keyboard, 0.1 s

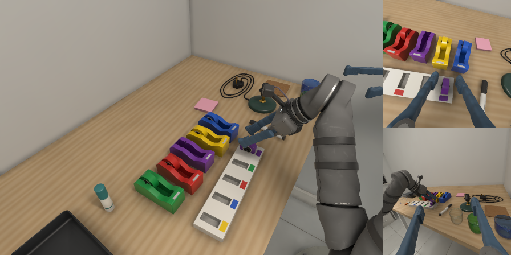R 503 381 625, -100 7 5, 5 2 100, 124. L 154 484 500, -56 76 32, 50 0 86, 46. Camera 562, -2 66 75, 100 3 0

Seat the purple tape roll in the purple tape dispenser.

L> f3
